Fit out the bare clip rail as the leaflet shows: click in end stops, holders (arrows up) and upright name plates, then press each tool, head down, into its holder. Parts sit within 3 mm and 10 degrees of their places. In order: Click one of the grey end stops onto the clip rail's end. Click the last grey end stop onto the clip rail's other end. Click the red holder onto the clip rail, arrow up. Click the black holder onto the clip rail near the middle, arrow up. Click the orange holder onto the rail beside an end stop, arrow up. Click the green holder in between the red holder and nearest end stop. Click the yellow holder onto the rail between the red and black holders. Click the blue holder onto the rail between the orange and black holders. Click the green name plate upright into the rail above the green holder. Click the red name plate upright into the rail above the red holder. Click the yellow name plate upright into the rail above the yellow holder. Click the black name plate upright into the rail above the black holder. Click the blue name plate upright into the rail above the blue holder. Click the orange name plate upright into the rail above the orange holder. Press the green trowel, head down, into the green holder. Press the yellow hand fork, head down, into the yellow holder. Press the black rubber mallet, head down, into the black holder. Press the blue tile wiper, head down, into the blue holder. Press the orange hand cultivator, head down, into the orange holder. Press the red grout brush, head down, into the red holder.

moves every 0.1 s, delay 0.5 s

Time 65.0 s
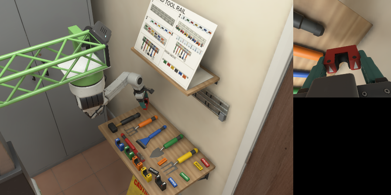C543 R498819579528595512526480594069e425767514

R504470492522521497500e485503484
R504470492522520497500e485502483
R504470491523519498500e486502483
R505470491524518499500e485501485
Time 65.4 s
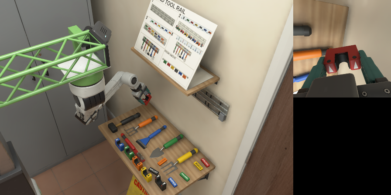C543 R499806576543587525553454571069e417771505

R505470490525518500500e484499487
R505470490526517500500e482497489
R505470490526515501500e481495491
R506470490527514501500e481493494
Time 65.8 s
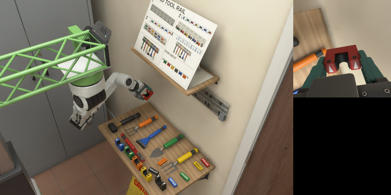C543 R501793573556575536566433535069e410772498

R506469491528513502500
R506469490528511502500
R507468490528510503500
R508468490529509503500
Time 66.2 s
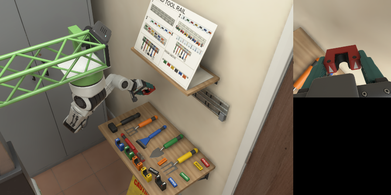C543 R503781568567559545569428491069e404772492

R510467491529508504500
R512466491530506504500
R516467494530505505500
R521470499530503505500
